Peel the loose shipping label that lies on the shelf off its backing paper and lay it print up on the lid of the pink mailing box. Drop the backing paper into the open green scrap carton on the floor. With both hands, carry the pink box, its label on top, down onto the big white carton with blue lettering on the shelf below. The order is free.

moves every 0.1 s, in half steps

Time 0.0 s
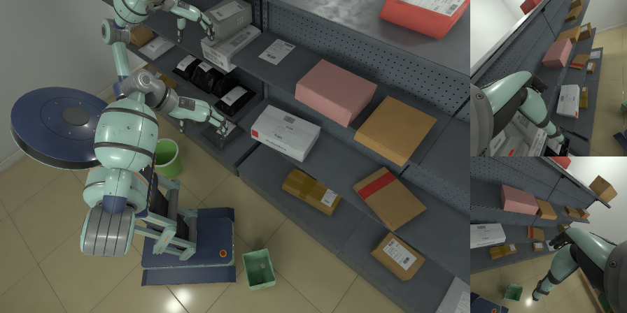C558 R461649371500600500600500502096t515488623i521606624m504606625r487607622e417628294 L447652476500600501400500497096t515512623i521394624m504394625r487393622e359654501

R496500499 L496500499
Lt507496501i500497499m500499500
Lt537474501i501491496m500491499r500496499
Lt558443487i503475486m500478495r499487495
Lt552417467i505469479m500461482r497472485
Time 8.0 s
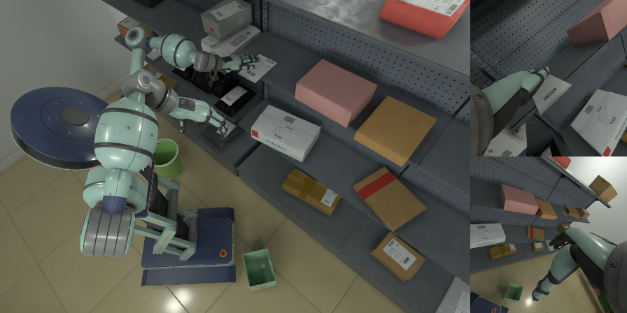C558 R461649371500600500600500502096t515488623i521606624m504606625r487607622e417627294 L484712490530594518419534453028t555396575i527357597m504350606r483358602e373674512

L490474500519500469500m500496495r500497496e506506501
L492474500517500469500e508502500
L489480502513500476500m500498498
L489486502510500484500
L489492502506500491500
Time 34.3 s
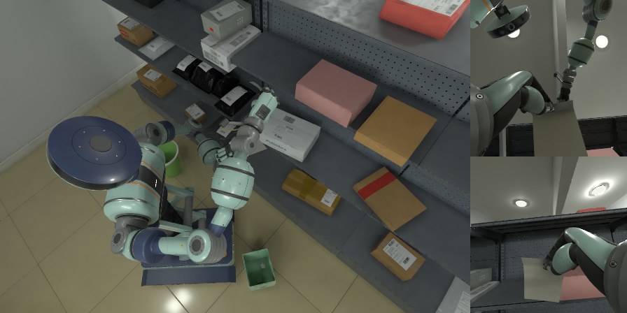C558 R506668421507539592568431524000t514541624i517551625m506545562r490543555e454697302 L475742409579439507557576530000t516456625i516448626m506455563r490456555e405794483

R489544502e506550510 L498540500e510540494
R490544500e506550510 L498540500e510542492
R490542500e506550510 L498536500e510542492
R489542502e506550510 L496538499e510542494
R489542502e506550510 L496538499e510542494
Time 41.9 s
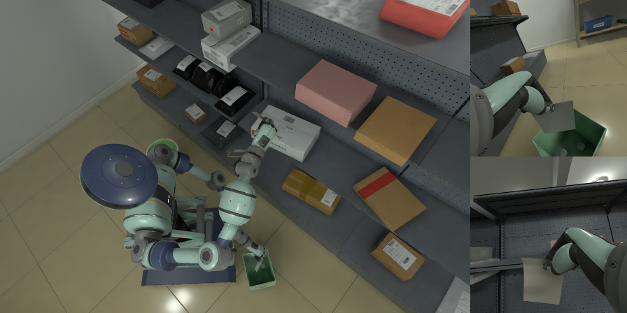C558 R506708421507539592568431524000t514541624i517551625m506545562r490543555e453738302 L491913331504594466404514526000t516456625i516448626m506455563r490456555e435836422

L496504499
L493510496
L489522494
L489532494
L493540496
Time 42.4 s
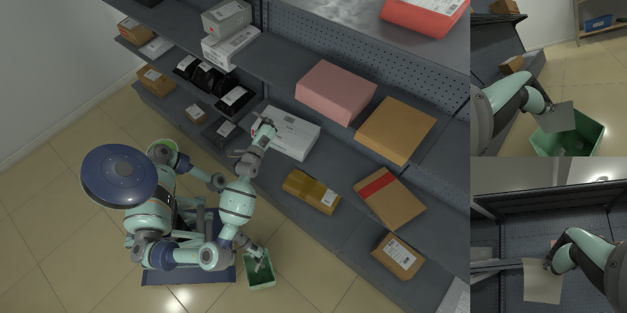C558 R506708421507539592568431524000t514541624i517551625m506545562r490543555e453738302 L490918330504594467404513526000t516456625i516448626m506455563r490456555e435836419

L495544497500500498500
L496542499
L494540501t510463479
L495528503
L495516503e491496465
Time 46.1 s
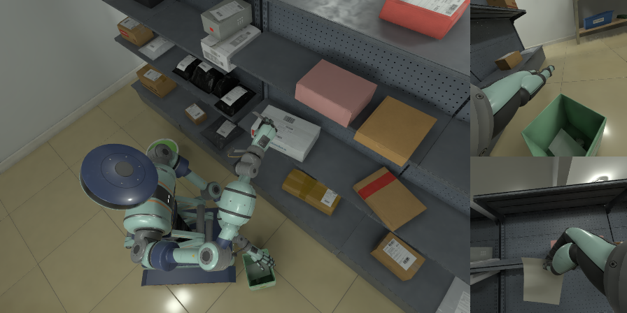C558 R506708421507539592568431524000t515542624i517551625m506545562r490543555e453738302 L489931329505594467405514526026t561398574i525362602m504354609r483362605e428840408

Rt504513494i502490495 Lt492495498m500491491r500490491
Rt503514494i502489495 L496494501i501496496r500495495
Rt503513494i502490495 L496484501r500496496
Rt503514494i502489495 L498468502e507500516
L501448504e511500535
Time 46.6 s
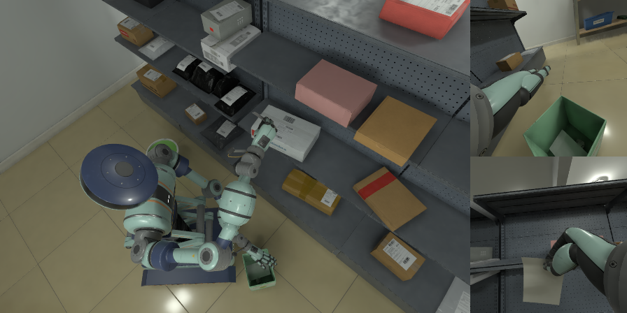C558 R506708421507539592568431524000t515542623i517552624m506545562r490543555e453738302 L489926329505594467404514526030t556396574i527357597m504347602r483355598e429840412

L504430509e523492546
L516418520502500500500
L526416532502500498500
L541420546504500499500
L549428556504500499500e547448547
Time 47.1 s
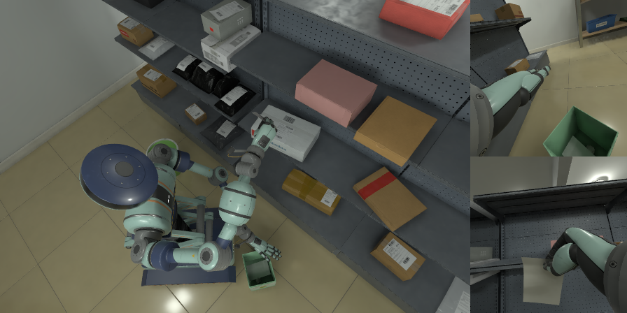C558 R506708421507539592568431524000t515542623i517552624m506545562r490543555e453738302 L497905338506595469405514526030t556396574i527357597m504347602r483355598e438834428

L556430561504500499500
L558432564504500499500
L553432565505498497500
L551428568505498497500
L545428567504500499500e527438545
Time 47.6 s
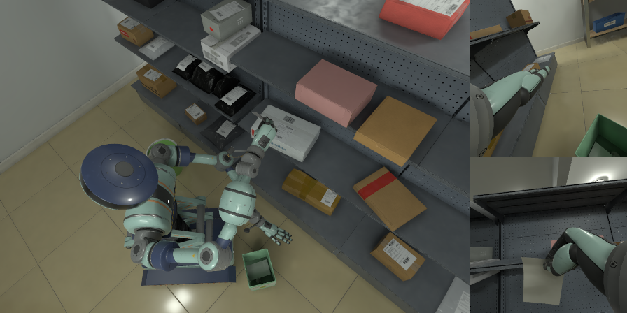C558 R506708421507539592568431524000t515542623i517552624m506545562r490543555e453738302 L512886356508596473405515526030t556396574i527357597m504347602r483355598e446820443

L542424569504500499500e525434544
L538424570e516440547
L536422571502498498500e513440544
L536422571504498499500
L534422569504500499500
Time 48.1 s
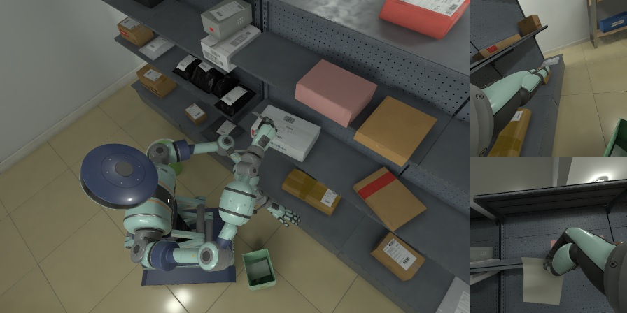C558 R506708421507539592568431524000t515542623i517552624m506545562r490543555e453738302 L523866375510597476405516525030t556396574i527357597m504347602r483355598e450803459

L530422568504500499500
L524420569
L516418569502500498500e493442540
L506414569505498497500e489442541
L495412569e485448540
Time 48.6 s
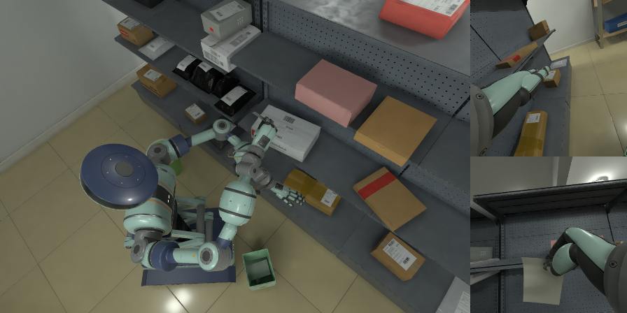C558 R506708421507539592568431524000t515542623i517552624m506545562r490543555e453738302 L528843393512597479405517525030t556396574i527357597m504347602r483355597e448786472

L488414567504500501500e479452542
L485414568504500499500e477452540
L484412566
L484412566502498498500
L484414566504498499500
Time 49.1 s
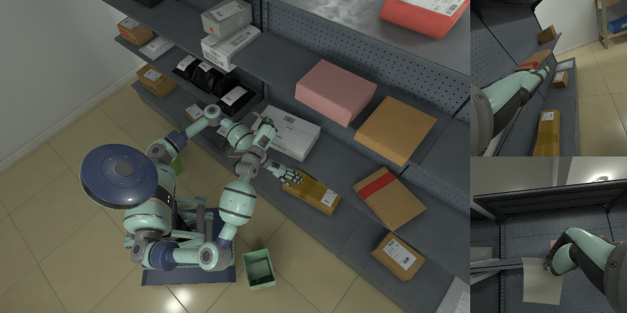C558 R506708421507539592568431524000t515542623i517552624m506545562r490543555e453738302 L524820412514597482405518525030t556396574i527357597m504347602r483355597e438773487

L478416563
L472414563504500499500e465466531
L460418561504500499500e463466529
L452420561504498499500
L445424558
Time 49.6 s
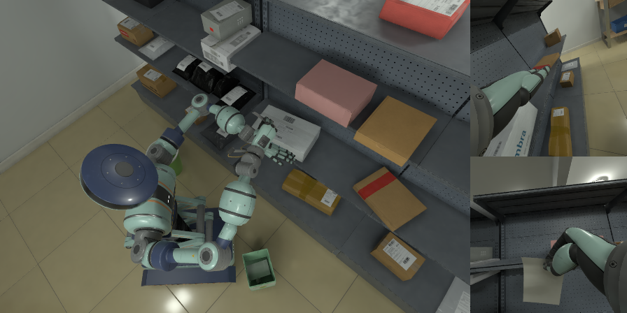C558 R506708421507539592568431524000t515542623i517552624m506545562r490543555e453738302 L516800427515598485405518525030t556396574i527357597m504347602r483355597e425764498

L441422557504500499500
L440424559504500499500
L440426559504498499500
L436428558504498499500
L434432559506500499500
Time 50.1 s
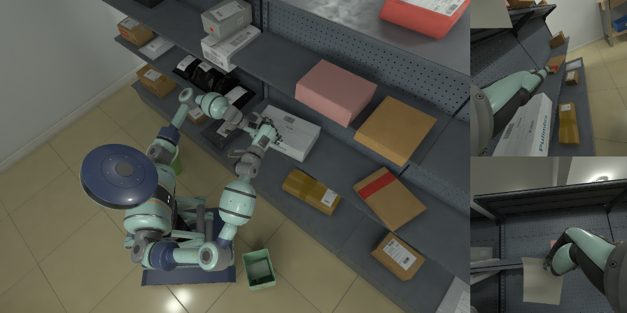C558 R506708421507539592568431524000t515542623i517552624m506545562r490543555e453738303 L500780443517598489405519524030t556396574i527357597m504347602r483355597e408761507

L433438563507500497500
L435444564505498497500
L440450559504498499500
L449460546504498499500
L462470533504500499500
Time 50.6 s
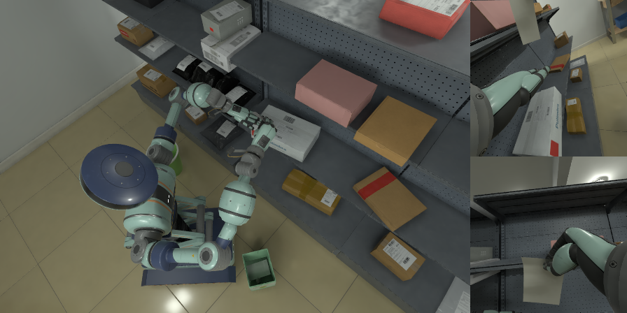C558 R506708421507539592568431524000t515542623i517552624m506545562r490543555e453738303 L483765460520598494405521524030t556396574i527357597m504347602r483355597e393763513

L477482522
L489492512
L495496503
hold
hold
hold
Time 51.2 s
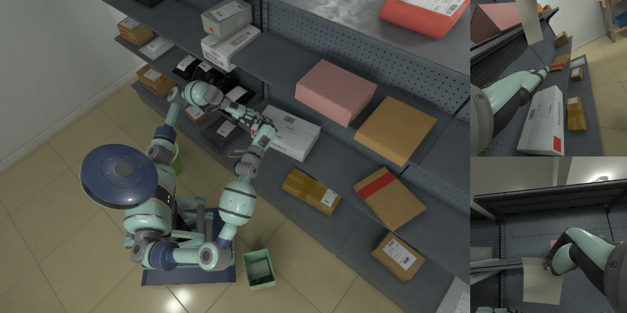C558 R506708421507539592568431524000t515542623i517552624m506545562r490543555e453738303 L481764462520598495405520525030t556396574i527357597m504347602r483355597e391764513

hold
L498496500e511488496
R490494500e508506508 L498490500e513482497
R490484500e508496508 L498480500e515478495
R490476500e508488508 L496474499e515470495
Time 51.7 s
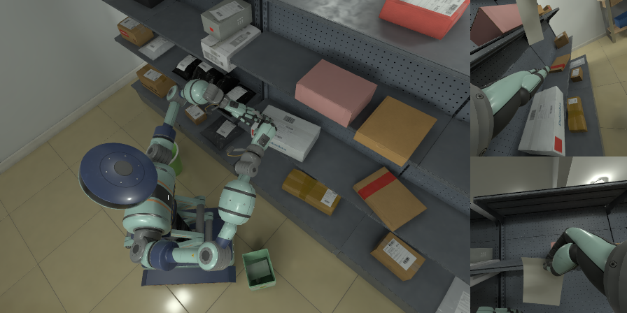C558 R506706421507539592568431524000t515542623i517552624m506545562r490543555e453736302 L481761462520598495405520525030t556396574i527357597m504347602r483355597e390761513

R492470500e508480508 L496466499e515462497
R492464500e508472508 L496458499e515456495
R492456500e508468510 L498454500e517452496
R489452502e508468512 L498448500e520450494
R489450502e507466514 L498446500e520448494
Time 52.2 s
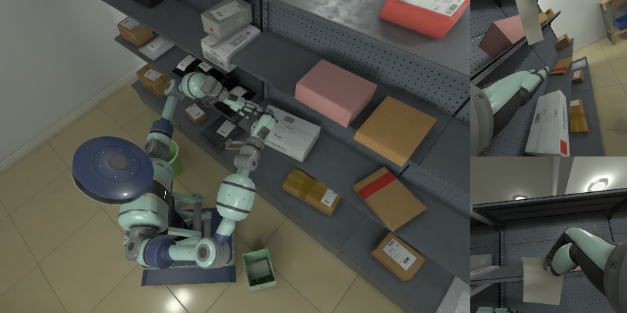C558 R506693421507539592568431524000t515542623i517552624m506545562r490543555e453725303 L481749462520598495405520525030t556396574i527357597m504347602r483355597e391750513

R489456502e508470512 L496452499e517452496
R492462500e508474510 L496460501e515456495
R492464500e510476508 L496462501e515456495
R490460500e510474510 L498456500e517454496
R490462500e510476510 L498458500e517454496
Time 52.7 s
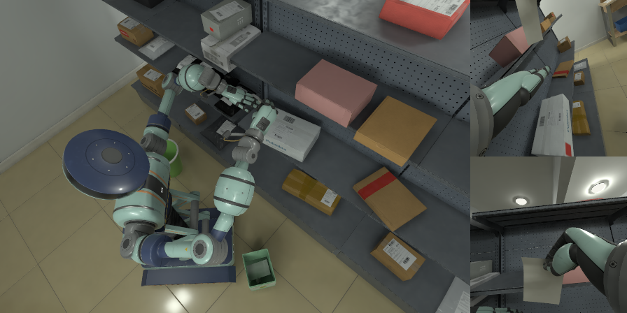C558 R506682421507539592568431524000t515542623i517552624m506545562r490543555e453714303 L481737462520598495405520525030t556396574i527357597m504347602r483355597e391739513

R490464500e510476510 L496460499e517456496
R491462502e510476510 L496458499e517456496
R489460502e510474510 L496456499e517452496
R489462502e508474510 L498456500e515452495
R490464500e508476510 L496460499e517456496
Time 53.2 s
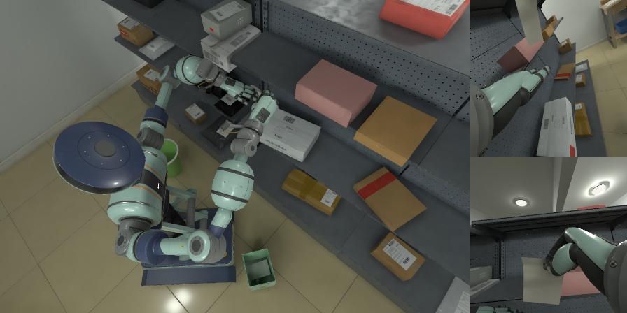C558 R506671421507539592568431524000t515542623i517552624m506545562r490543555e453702303 L481726462520598495405520525030t556396574i527357597m504347602r483355597e391727513

R490464500e510478510 L496460499e517458496
R490462500e510478510 L498460502e517456496
R490466500e510478510 L498462502e517456496
R490466500e510478510 L496462499e517458496
R489464502e510478510 L496460499e519456496
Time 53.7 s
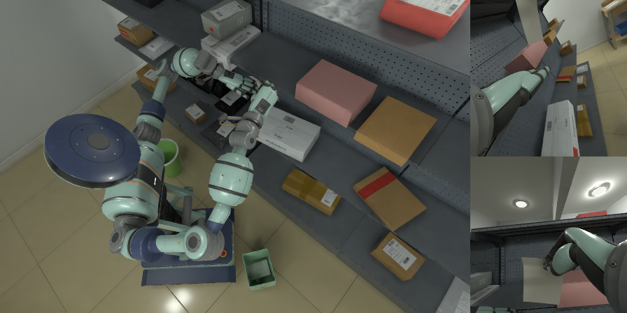C558 R506660421507539592568431524000t515542623i517552624m506545562r490543555e453692303 L481716462520598495405520525030t556396574i527357597m504347602r483355597e391717513

R489462502e510476510 L496458499e519454496
R489460502e510474510 L496456499e519452496
R490458500e510472510 L496454499e520450494
R490458500e510472510 L496452499e520448494
R490460500e510472510 L496454499e520450494
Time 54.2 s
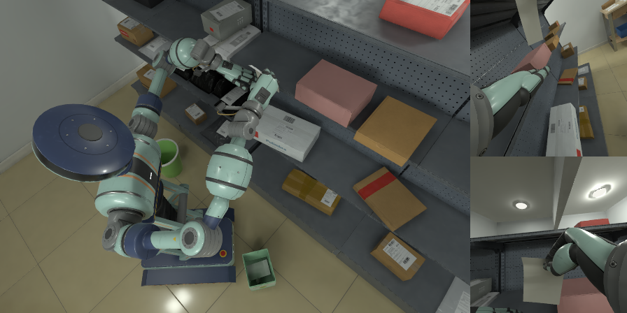C558 R506649421507539592568431524000t515542623i517552624m506545562r490543555e453680303 L481704462520598495405520525030t556396574i527357597m504347602r483355597e391706513

R489460502e510472510 L496456499e519450496
R489458502e510472510 L498456500e517450496
R487458501e510472510 L498452500e520448494
R488460499e510472510 L496456499e520450494
R490466500e510476508 L496464499e517454496
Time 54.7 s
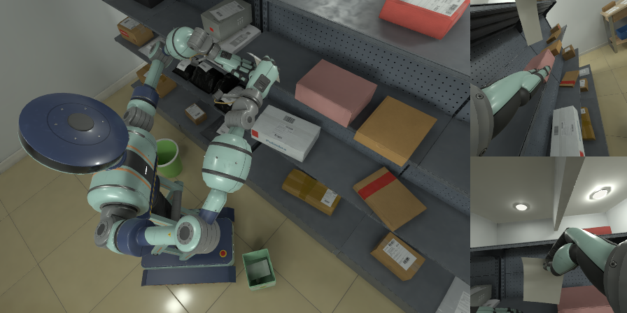C558 R506637421507539592568431524000t515542623i517552624m506545562r490543555e453668302 L481693462520598495405520525030t556396574i527357597m504347602r483355597e390694513

R490476500e510482508 L496472501e515460497
R489486502e510492508 L496478501e517470496
R489496502 L496488499e520480494
L498494500e522490494
hold
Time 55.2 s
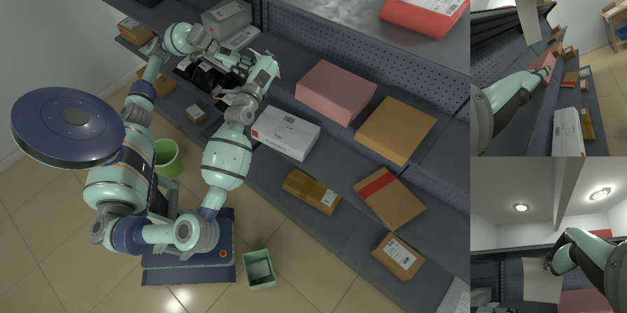C558 R506634421507539592568431524000t515542623i517552624m506545562r490543555e453663302 L481689462520598495405520525030t556396574i527357597m504347602r483355597e389688513

hold
hold
hold
L508496502
L523498505
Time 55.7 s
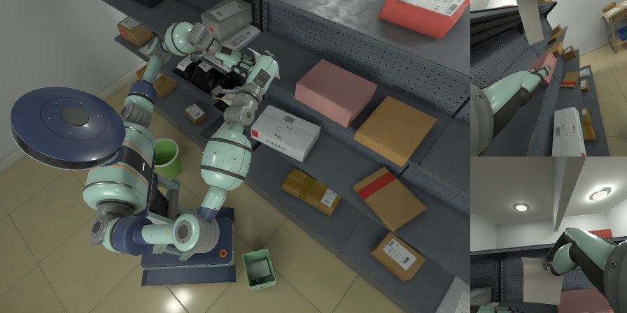C558 R506634421507539592568431524000t515542623i517552624m506545562r490543555e453663302 L483689462520598495405521525030t556396574i527357597m504347602r483355597e390688513

L543498509
L563498514500498500500
R490502500 L580500517
L594500520
L598498521e584476461
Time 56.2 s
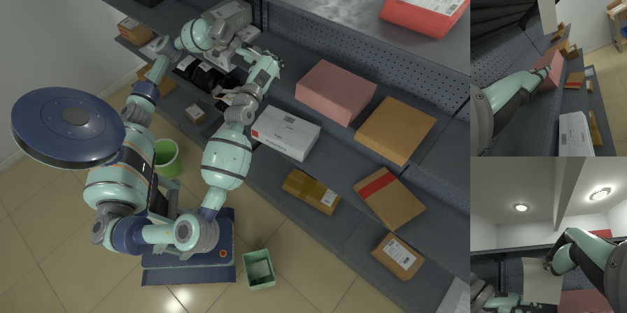C558 R506634421507539592568431524000t515542623i517552624m506545562r490543555e453663302 L504689467519598494405520524030t556396574i527357597m504347602r483355597e402685509

L600498522e585476455
L598498521e587478449
L596498521
L584498518
L569500513501498496500
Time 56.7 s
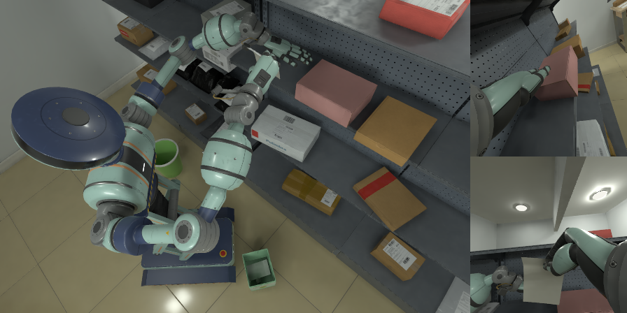C558 R506634421507539592568431524000t515542623i517552624m506545562r490543555e453663302 L530690473519598494405520524030t556396574i527357597m504347602r483355597e420680499

L547498510
L527496508
L510496502
hold
hold
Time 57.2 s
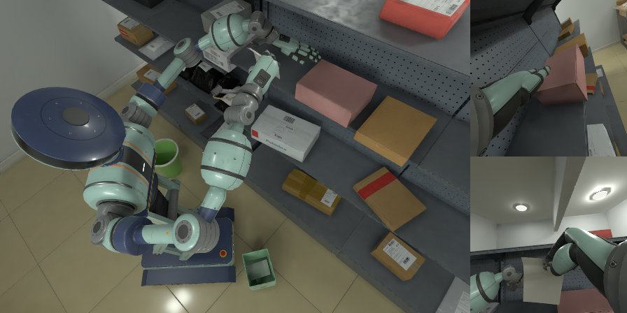C558 R506633421507539592568431524000t515542623i517552624m506545562r490543555e453663302 L536690474520598495405521523030t556396574i527357597m504347602r483355597e426679494

hold
L503504497
L514510491
L528518484
L538526477
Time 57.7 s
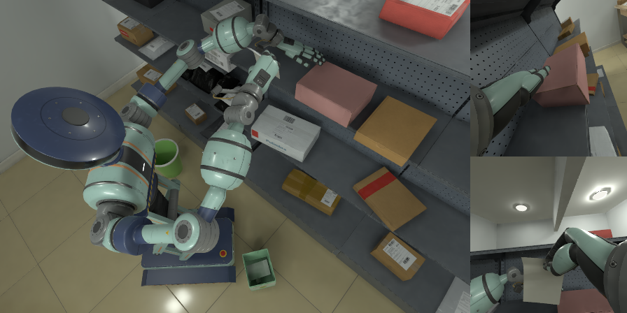C558 R506633421507539592568431524000t515542623i517552624m506545562r490543555e453663302 L541693472520598495405521523030t556396574i527357597m504347602r483355597e430679491

L538532477
L531532480
L517532487
R487504503 L503530495
R487508505501500496500 L492524500
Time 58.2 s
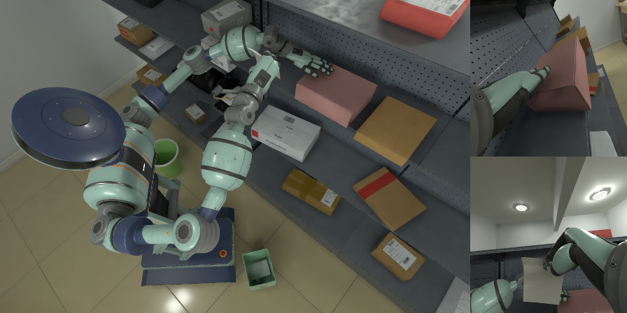C558 R506634421507539592568430524000t515542623i517552624m506545562r490543555e453663302 L548701469521598495405522523031t556396574i527356596m504345600r483355597e435683487

R487514505502500492500 L484518507
R490524508505502489500 L472516516m501503503e507506497
R495532511507502485500 L460512526m501504505
R496540518508500481500t503516494i502486494 L450510534501500504500m500504505r499503503
R496540520511500478500t503514495i502488495 L442508539i499503503m500504505r499503504
